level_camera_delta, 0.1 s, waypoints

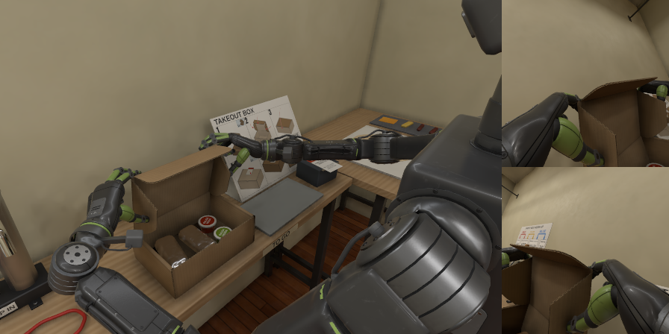R -93 394 734, -80 52 -30, -60 -76 26, 88, tips 16 -5 125, 24 98 125, 6 98 125, -10 40 66, -22 39 59. L -246 395 563, 24 51 83, 28 78 -56, 89, tips 16 6 125, 24 -99 125, 6 -99 126, -10 -40 66, -21 -39 60. Base. Camera 1412, 1 49 87, 100 -2 0

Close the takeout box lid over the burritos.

R519516483519503518499t502500500i500500500m500501500r500500500l500500500 L518518482515496520486t499490502i500507501m500504500r500500497l500500497 B500500500
